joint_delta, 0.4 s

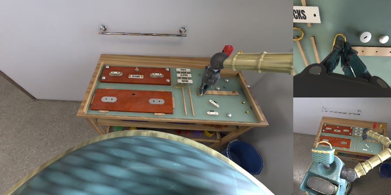R joints 106 44 52 106 95 61 -118, 713 -229 36, -2 0 -100, -10 -100 0, 5. Torso joints 663. Base. Camera 120 15 700, 55 13 -82, 22 -97 0

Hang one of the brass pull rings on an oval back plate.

R532502509517521525516495 B500500500
